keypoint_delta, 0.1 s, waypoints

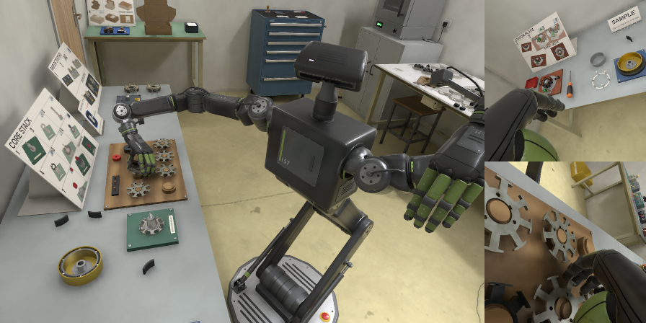R -335 753 1010, -14 93 -35, 93 0 -38, 78, tips 15 -1 124, 21 92 125, 4 92 125, -13 87 122, -27 88 109. L 337 336 411, 0 100 0, 76 0 65, 96, tips 15 12 123, 21 -106 124, 4 -106 125, -13 -107 122, -28 -104 102. Base. Camera 774, 4 56 83, 100 -7 0

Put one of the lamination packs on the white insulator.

R501497500514501494483501506t500518501i500491501m500496500r500501500l500502499 L501500500 B500500501
